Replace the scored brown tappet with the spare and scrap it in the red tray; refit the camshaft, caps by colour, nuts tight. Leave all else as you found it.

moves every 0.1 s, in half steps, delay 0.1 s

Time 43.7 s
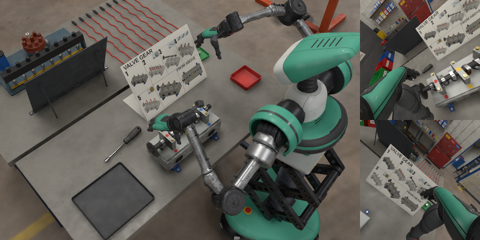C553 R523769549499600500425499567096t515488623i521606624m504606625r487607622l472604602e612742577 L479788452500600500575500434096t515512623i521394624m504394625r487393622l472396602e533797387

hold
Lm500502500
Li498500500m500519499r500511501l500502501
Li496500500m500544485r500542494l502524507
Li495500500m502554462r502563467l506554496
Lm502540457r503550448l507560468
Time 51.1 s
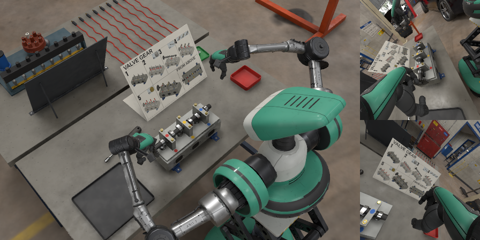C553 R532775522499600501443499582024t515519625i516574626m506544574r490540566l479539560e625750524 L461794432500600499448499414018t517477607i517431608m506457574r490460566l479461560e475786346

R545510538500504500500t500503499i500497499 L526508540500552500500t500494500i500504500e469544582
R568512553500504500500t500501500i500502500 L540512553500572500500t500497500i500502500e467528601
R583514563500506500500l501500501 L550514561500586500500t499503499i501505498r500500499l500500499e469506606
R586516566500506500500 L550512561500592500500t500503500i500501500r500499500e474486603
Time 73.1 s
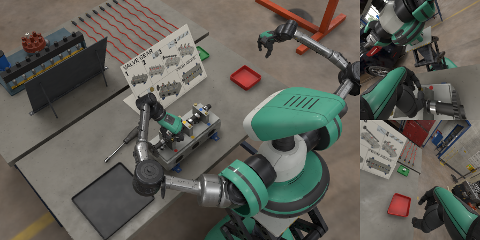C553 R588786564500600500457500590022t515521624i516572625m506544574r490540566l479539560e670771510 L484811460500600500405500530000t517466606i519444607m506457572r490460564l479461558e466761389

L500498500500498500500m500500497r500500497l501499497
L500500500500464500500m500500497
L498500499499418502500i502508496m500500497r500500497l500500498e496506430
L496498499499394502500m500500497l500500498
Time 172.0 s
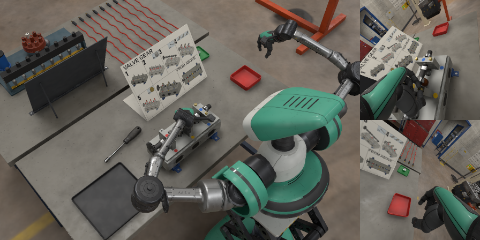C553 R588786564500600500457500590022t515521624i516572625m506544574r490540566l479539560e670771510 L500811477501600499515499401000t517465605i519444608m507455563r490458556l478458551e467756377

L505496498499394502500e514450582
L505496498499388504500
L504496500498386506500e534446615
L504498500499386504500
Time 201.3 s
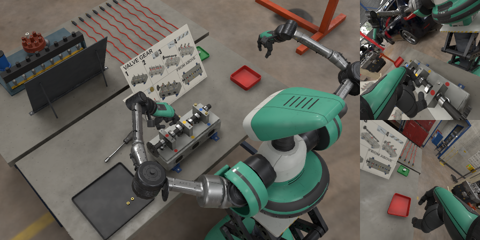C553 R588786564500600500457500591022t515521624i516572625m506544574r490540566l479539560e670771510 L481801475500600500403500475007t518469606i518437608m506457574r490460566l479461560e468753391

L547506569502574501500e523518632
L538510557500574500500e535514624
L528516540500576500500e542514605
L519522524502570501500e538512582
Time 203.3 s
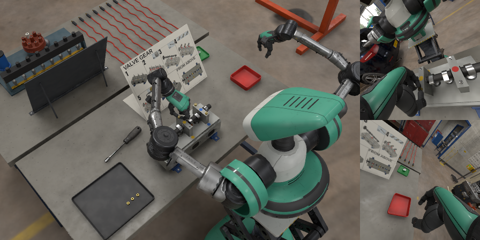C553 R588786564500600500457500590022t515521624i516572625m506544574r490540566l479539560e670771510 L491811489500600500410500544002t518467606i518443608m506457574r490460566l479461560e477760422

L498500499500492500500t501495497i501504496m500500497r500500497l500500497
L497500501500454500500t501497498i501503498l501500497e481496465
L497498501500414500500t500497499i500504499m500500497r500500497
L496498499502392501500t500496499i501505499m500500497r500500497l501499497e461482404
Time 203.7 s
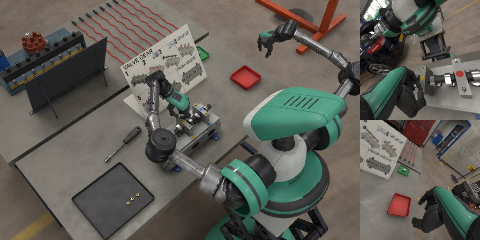C553 R588786565500600500457500590022t515521624i516572625m506544574r490540566l479539560e670771510 L490811489499600500403499523000t518465605i519443607m506456571r490460564l479461557e475760419

L496498499502388501500i501505498m500500497
L496498499503386499500t501495498i501506497m500500497r500500497l500500498e478476398
L496500499503388499500t501494498i501507496m500500497r500500497l500500498
L496498499503392499500t501494497m500500497l500500498e503458418
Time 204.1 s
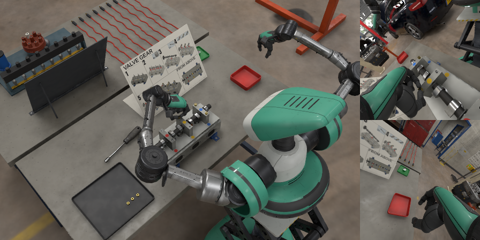C553 R588786564500600500457500591022t515521624i516572625m506544574r490540566l479539560e670771510 L489811489499600499423499436000t517465606i519444608m507456567r491460560l479461554e468754394

L497498497503396499500m500500497r499499498l500499498
L499498497503404499500r499499498e531424458
L501498498500414500500m500499498l500499499
L503498499500420500500
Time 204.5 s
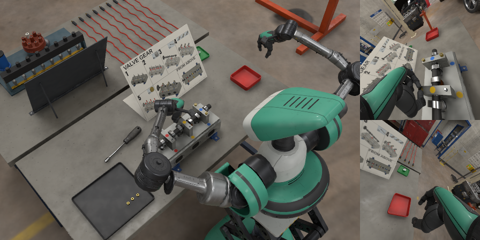C553 R588786564500600500457500590022t515521624i516572625m506544574r490540566l479539560e670771510 L489811489500600500483500401000t517465605i519444608m507456564r490459557l479460552e474739385

L501498498500424500500m500499499r500499499l500499499
L501498496499426502500e569420532
L501498496499426504500e546456532
L503498499499414502500r500498499e518488537
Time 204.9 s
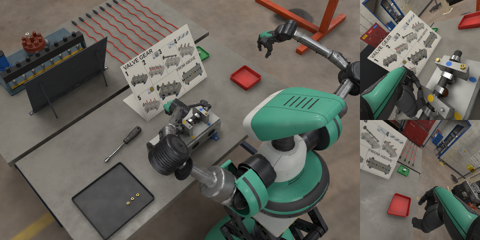C553 R588786564500600500457500590022t515521624i516572625m506544574r490540566l479539560e670771510 L489811489500600500538500407000t517465605i519444608m507455563r490458556l478459551e486724390

L503498499499402502500e497512552
L504498500499394502500e487530570
L504498500499390502500e486544584
L504500500499388502500t502493497i502508495e504536591
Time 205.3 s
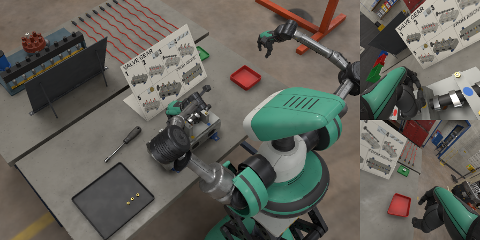C553 R588786564500600500457500590022t515521624i516572625m506544574r490540566l479539560e670771510 L489810488500600501591500460000t517465605i519444608m507455563r490457556l478459551e484729403

L504500501499388502500
L506500502497388501500
L506500502497388501500t501494498i501507496e541520584
L505500504498388499500t500497499i500503498
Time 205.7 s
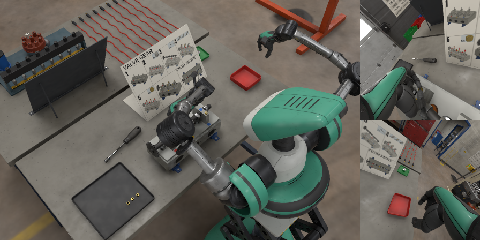C553 R588786564500600500457500591022t515521624i516572625m506544574r490540566l479539560e670771510 L490811488500600501592500540000t517465606i520444608m507455563r490457556l478459551e491733421

L505500504500390500500t500501500i499500500
L503500503498424499500i500499500e516524538
L501500503498472499500t501503500i500499499
L500500500498532499500t500503500i500498499
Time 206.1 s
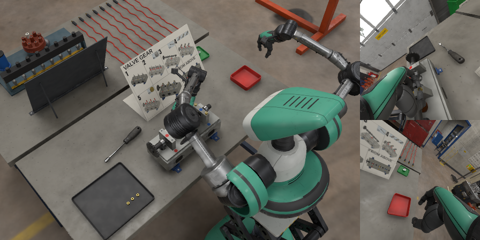C553 R588786565500600500457500590022t515521624i516572625m506544574r490540566l479539560e670771510 L490811488499600500558500581003t517466606i519442608m507455563r490457556l478459551e495738429

L501500498500582500500t500504500i500496499
L499498497500606500500t500501500e477468442
L496498499500612500500i499496500m500501502r500501502l500501501
L498498499500612500500m500501506r500502504l500501503e464480420
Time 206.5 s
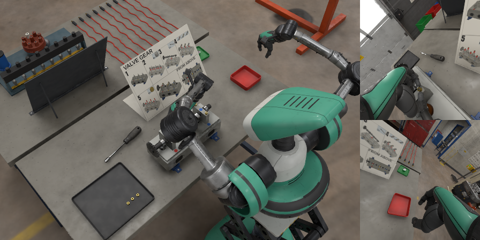C553 R588786564500600500457500590022t515521624i516572625m506544574r490540566l479539560e670771510 L490811488500600500597500525007t517469606i519438607m507455563r490457556l478459551e489733419

L498498499500612500500r500503505l500501503
L497498501500612500500t500500501m500500506r500501506l501501505e450506405
L499498502501614498500m500500506
L499500502501614498500r500500504l500500503
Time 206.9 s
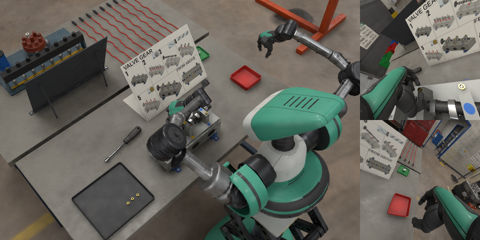C553 R588786564500600500457500590022t515521624i516572625m506544574r490540566l479539560e670771510 L490810489500600500583500444007t517469606i518436607m507456571r490459563l479460556e479734399

L497502501501612498500l500500502
L497500501503602499500r500500502l500500502
L497498501503592499500r500500501
L497498503501588498500m500500501
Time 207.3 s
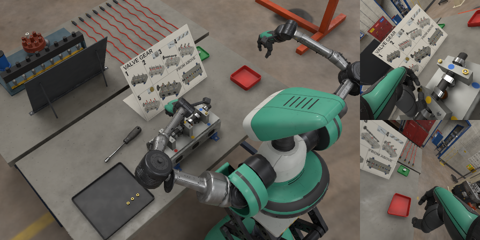C553 R588786564500600500457500590022t515521624i516572625m506544574r490540566l479539560e670771510 L490810489499600500521500402007t517469607i518436607m507456573r490460566l478460559e471746385

L499500504501586498500e471578487
L499502504501586498500e470592501
L497502501499590497500e478592524
L497500501499600497500
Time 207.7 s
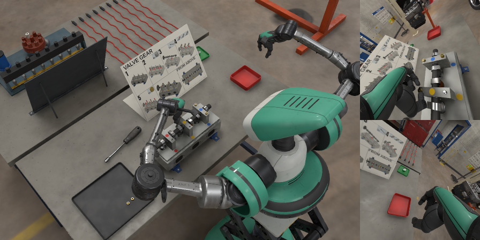C553 R588786564500600500457500590022t515521624i516572625m506544574r490540566l479539560e670771510 L489810489498600500457499410007t517469607i518436607m507456574r490460566l478460559e465762386

L502504501499608497500
L504500501499610497500
L506500500499612497500t500495500i500504501e518514601
L504500500498614499500
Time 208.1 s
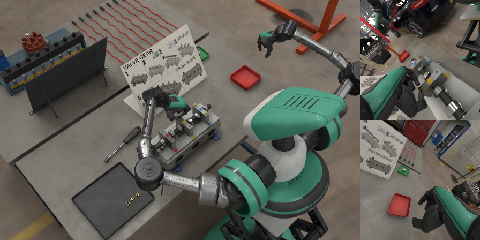C553 R588786564500600500457500591022t515521624i516572625m506544574r490540566l479539560e670771510 L490811489499600501405499469006t517468607i518437608m507456574r490460566l478460559e467769402

L504500500498614499500i500505500
L504500500498614499500t500503500i501506500e547496603
L505500498497588501500
L503498497495544502500t500502499i500501499
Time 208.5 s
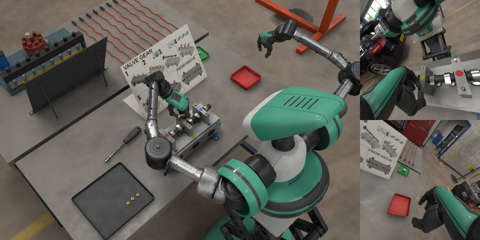C553 R588786565500600500457500591022t515521624i516572625m506544574r490540566l479539560e670771510 L491811489500600502410500544002t517467607i519443609m507456574r490460566l478460559e475769421

Lt501497498i501502497m500500498r500500499l501500499
Lt501493497i501505496m500500497r500500497l501500497
L498500499t501493497i501506497m500500497
L500500500500474500500t501493497i501507497m500500497r500500497l500500498
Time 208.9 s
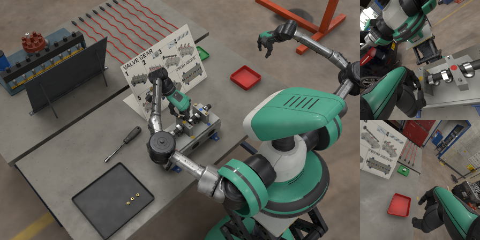C553 R588786564500600500457500590022t515521624i516572625m506544574r490540566l479539560e670771510 L491811489500600500413500549000t518465605i519444607m507456572r490460564l479460557e476769423

L497500501502430501500m500500497r500500497l500500498
L496500500502398501500m500500497l500500498e457500416
L494500500500388500500m500500497r500500497l501499498
L496500499501386498500m500500497l500499498e466494396
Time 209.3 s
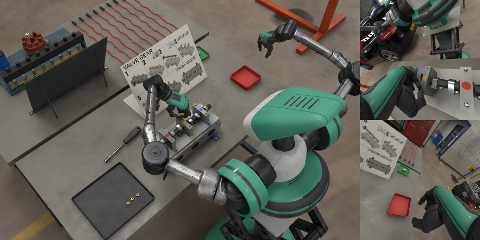C553 R588786564500600500457500590022t515521624i516572625m506544574r490540566l479539560e670771510 L490811489499600500401499487000t518465605i519444607m507456568r490460560l479460554e468769408

L496500499503386499500m500500497r500499497l500499498
L496500499503388499500e486478401
L497500497503394499500m500500497l500499498
L499498497501398498500m500499498r499499498
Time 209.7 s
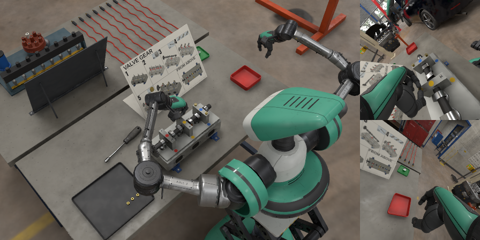C553 R588786564500600500457500590022t515521624i516572625m506544574r490540566l479539560e670771510 L489811489499600500442499419000t518465605i519444607m507456564r490459558l479459552e465765388

L499498497500404500500
L501498498502408501500
L501500498502408501500i501507496r500498499
L503500497500406500500e509464521
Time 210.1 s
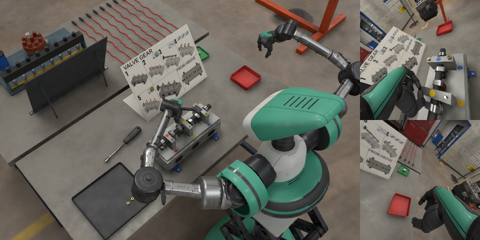C553 R588786564500600500457500590022t515521624i516572625m506544574r490540566l479539560e670771510 L489811489500600500508500400000t518465605i519444607m507455563r490458556l478458551e466760383

L503500497499402502500
L504500500499394502500e516458566
L504500500499388502500
L504500500499386502500e534460603
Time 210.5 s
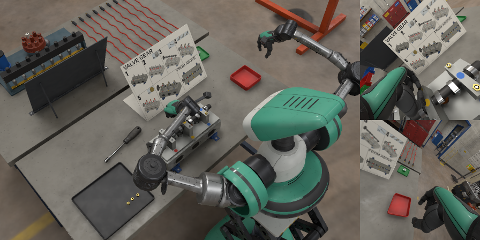C553 R588786564500600500457500590022t515521624i516572625m506544574r490540566l479539560e670771510 L489810488501600501575500434000t517465605i519444607m507455563r490457556l478458551e469752395

L504500500497386501500
L506500500497388503500
L506500502497388501500e550484595
L506502502497386501500e568458585
